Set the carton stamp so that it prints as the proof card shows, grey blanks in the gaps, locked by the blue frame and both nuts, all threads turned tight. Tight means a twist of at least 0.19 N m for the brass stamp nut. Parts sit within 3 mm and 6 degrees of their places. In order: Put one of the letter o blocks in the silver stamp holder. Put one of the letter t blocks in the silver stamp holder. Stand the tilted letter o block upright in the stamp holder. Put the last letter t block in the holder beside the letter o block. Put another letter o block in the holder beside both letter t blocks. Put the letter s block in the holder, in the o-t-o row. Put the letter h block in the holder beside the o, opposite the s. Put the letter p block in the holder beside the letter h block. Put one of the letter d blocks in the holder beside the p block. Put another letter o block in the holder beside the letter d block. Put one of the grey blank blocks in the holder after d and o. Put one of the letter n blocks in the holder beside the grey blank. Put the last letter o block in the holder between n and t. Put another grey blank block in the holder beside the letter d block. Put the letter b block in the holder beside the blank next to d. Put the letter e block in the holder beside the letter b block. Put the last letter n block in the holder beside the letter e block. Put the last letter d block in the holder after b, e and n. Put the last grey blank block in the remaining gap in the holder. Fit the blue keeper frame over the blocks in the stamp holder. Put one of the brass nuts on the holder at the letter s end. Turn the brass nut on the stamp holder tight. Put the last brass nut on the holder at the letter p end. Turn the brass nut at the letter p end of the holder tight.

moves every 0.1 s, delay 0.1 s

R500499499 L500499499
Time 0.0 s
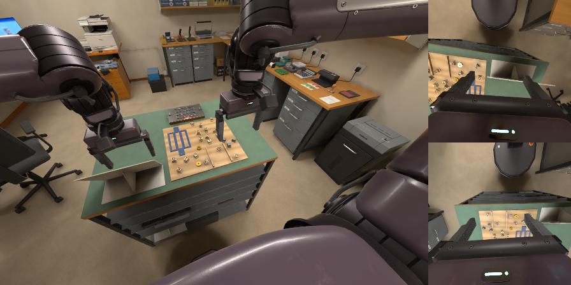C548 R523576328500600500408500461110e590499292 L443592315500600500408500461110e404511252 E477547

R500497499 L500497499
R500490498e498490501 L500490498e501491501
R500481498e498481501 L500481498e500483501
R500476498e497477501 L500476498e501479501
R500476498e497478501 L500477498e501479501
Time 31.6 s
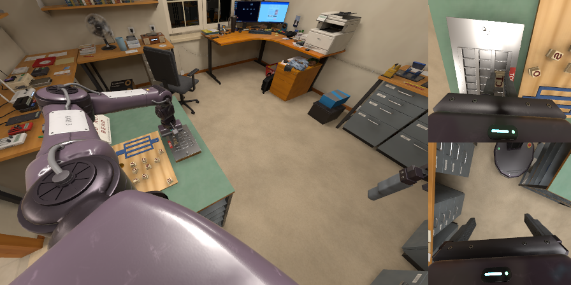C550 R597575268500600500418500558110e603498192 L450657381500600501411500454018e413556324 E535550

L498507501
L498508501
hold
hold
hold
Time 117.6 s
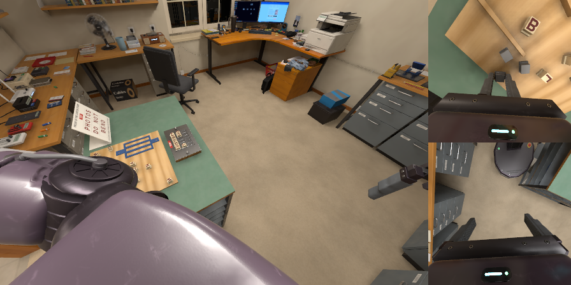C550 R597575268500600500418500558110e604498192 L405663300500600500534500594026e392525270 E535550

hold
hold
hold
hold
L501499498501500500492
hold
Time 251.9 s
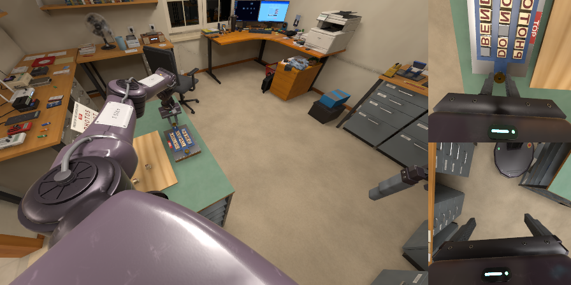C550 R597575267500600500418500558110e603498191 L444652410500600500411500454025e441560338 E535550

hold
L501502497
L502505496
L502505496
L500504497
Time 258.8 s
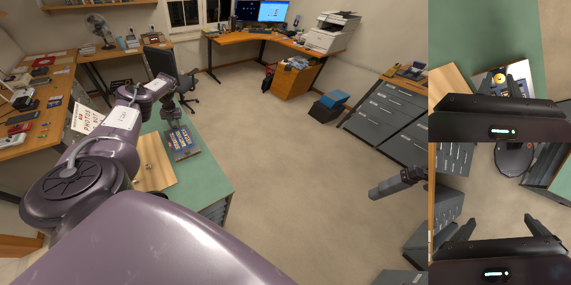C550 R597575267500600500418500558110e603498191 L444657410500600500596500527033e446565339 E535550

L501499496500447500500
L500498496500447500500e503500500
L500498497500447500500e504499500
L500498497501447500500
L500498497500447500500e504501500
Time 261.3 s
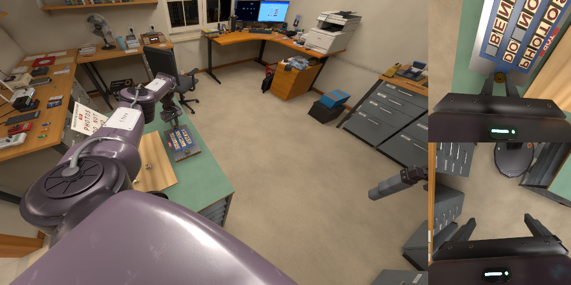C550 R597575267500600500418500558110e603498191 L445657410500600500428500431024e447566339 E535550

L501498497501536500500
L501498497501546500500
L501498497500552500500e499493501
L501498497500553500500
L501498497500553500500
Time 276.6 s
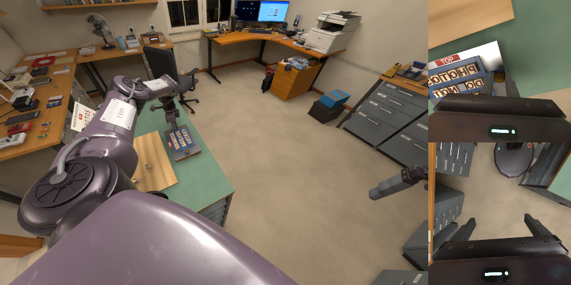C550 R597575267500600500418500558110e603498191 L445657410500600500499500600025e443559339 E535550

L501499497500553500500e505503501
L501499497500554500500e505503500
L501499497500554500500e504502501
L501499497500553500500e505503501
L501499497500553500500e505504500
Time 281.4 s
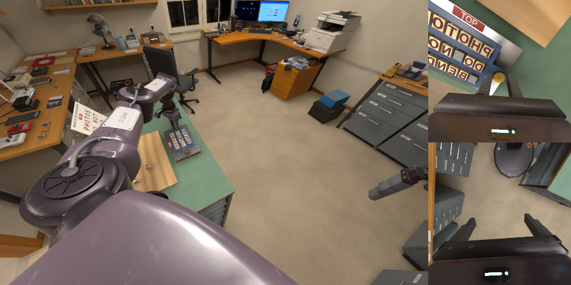C550 R597575267500600500418500558110e603498191 L445657410500600500409500542033e446566339 E535550

L501498497500447500500e505501500
L501498497500447500500e504501501
L500498497500449500500
L500498496500453500500e504502500
L501499496500463500500e504501500
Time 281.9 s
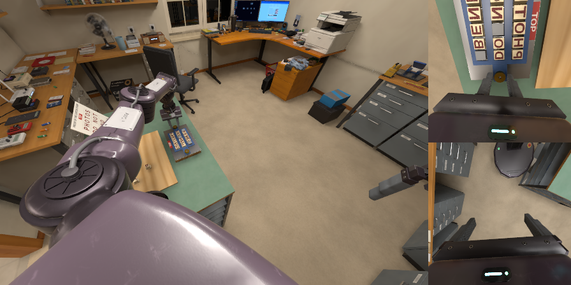C550 R597575267500600500418500558110e603498191 L445657410500600500414500450033e447566339 E535550

L500498497501475500494e505504500
L500499497500487500500e507502500
Le505500501
Le504500500
L500498496501500500494e501503500
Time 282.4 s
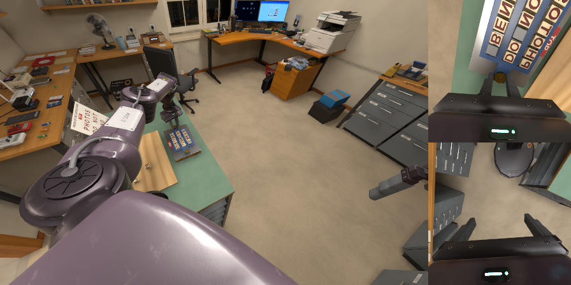C550 R597575267500600500418500558110e603498191 L445657410500600499428500431027e448566339 E535550

Le501503500
L501498496500500500494
hold
L501498497500503500494
L501498497500516500500
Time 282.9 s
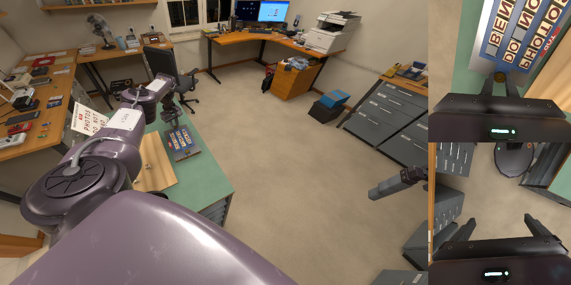C550 R597575267500600500418500558110e603498191 L445657410500600500428500431024e448567339 E535550

L501498497500530500500e494494500
L501499496500542500500
L500499496500549500500
L501499496500552500500
L501499496500553500500
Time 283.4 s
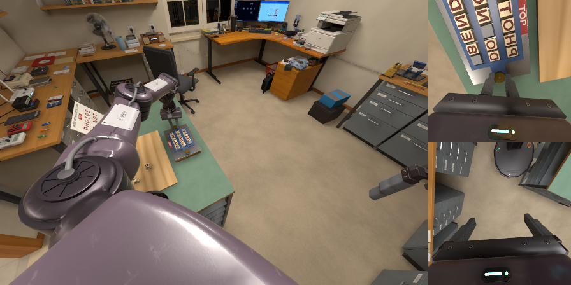C550 R597574267500600500418500558110e603498191 L445657410500600500400500494024e445563339 E535550

L501499496500554500500
L500499496500554500500
L500500496500553500500
L500500496500553500500
L500500496500553500500e504501501
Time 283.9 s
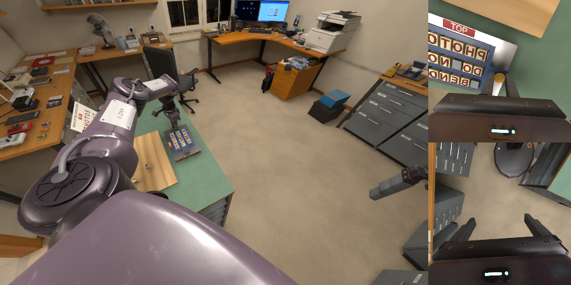C550 R597574267500600500418500558110e603498191 L445657410500600500451500587024e442559339 E535550

L500500496500554500500e505505501
L500500496500554500500e505505501
L500500496500553500500e505503501
L500500497500553501500e506502501
L500500497500553501500
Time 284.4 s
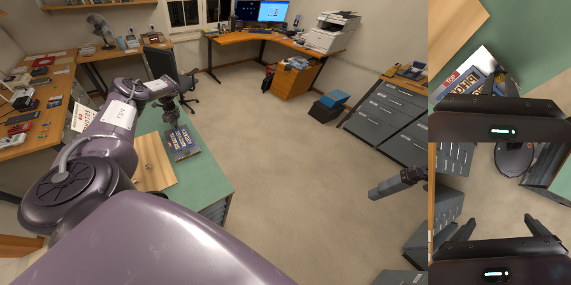C550 R597575267500600500418500558110e603498191 L445657410500600500548500588024e443559339 E535550

L500501497500553500500e505502501
L500501497500554500500e505505500
L500501497500554500500e505505500
L500501497500553500500e504504500
L500501497500552500500e504504499
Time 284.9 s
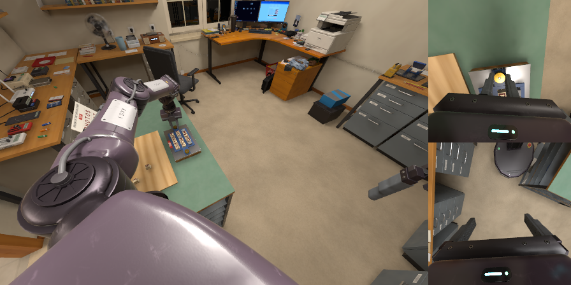C550 R597575267500600500418500558110e603498191 L445657410500600500600500505024e443559339 E535550

L500501497500548500500
L500501497500537500500e504503501
L500501497500525500500
L501501497500513500500
hold
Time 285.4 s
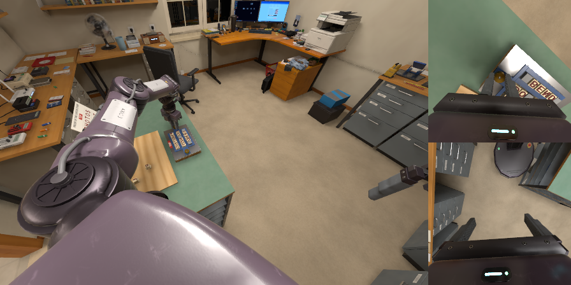C550 R597575267500600500418500558110e603498191 L444657410500600500586500449024e443559339 E535550

hold
L501501497500514500500
L501501497500527500500e504504501
L501501497500528500500
L501501497500523500500e504504501
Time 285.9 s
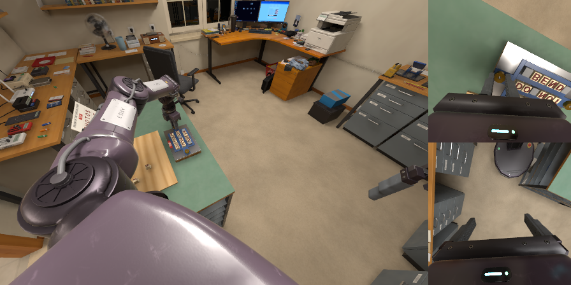C550 R597575267500600500418500558110e603498191 L444657410500600500567500425024e443559339 E535550

L501501497500515500500
hold
hold
L501499497
L501498497500501500514
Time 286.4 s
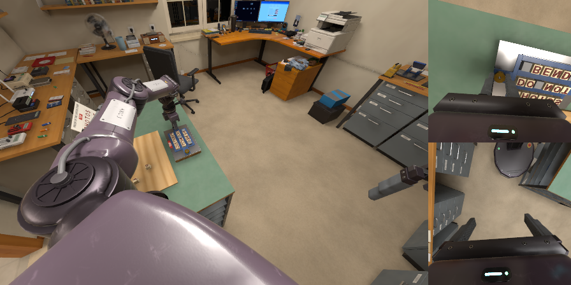C550 R597575267500600500418500558110e603498191 L444657410500600500557501418024e442559339 E535550

hold
hold
hold
hold
hold
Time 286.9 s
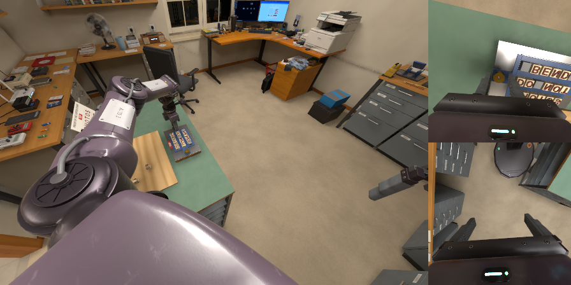C550 R597575267500600500418500558110e603498191 L445657410500600500556500417038e442559339 E535550

L500497498
L500489498
L500479497
L502471491
L503468483500501500507
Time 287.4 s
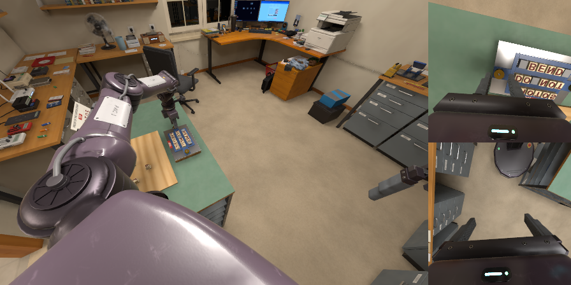C551 R597575267500600500418500558110e603498191 L445652409500600500556500417038e440556338 E535550

L505471470499504500500
L508476459499505500510
L509479457500505500500
L508481459500505500509
L507485467500505500500
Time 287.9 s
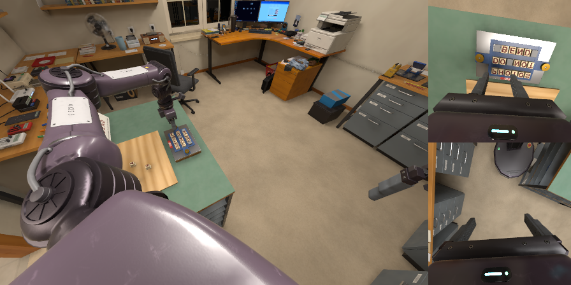C550 R597575267500600500418500558110e603498191 L448638392500600500550501413050e420548328 E535550

L505490477
L503495487499501500500
L502497494
hold
hold
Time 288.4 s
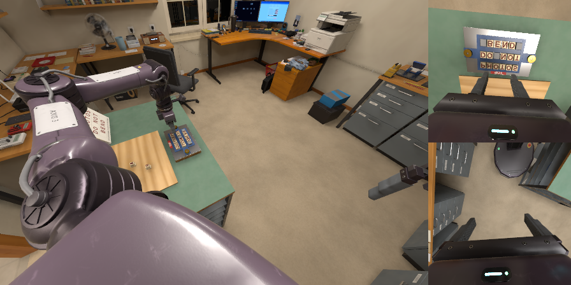C550 R597575268500600500418500558110e603498191 L450634383500600500546500411050e412549322 E535550

hold
hold
L500499499
L500500500
hold
hold
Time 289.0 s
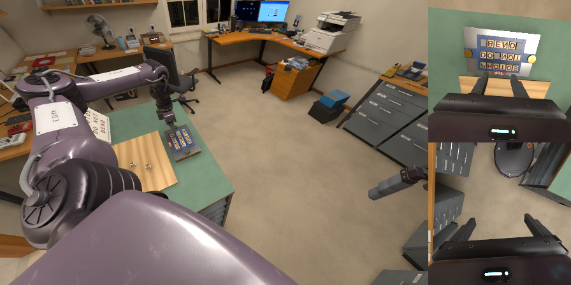C550 R597575268500600500418500558110e603498191 L450634384500600500546500411050e412549323 E535550

hold
hold
hold
hold
hold
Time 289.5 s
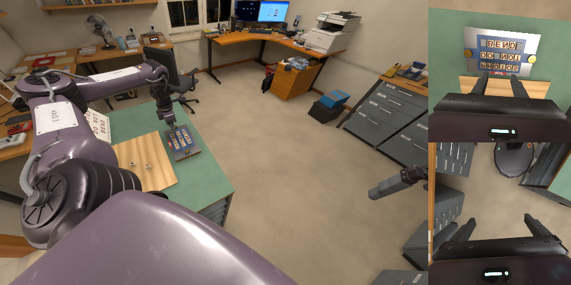C550 R597575267500600500418500558110e603498191 L450634384500600500546500411050e412549323 E535550

hold
hold
hold
hold
hold
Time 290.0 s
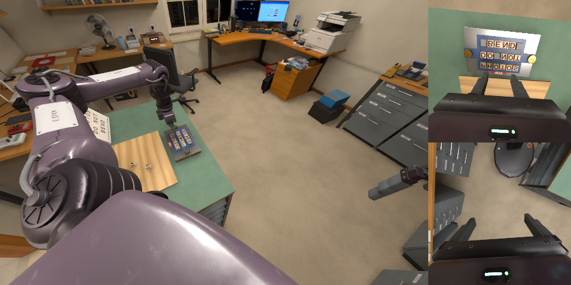C550 R597575268500600500418500558110e603498191 L450634384500600500546500411050e412549323 E535550

done
